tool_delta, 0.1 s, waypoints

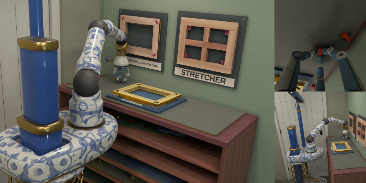R -74 492 1780, 0 100 0, 75 0 66, 14, tips 0 -15 146, 13 7 146, -12 7 146. Base. Camera 519, 2 30 95, 100 -6 0

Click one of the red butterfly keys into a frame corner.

R501500500499500499486t500506500i496498500m505497500 B500500500
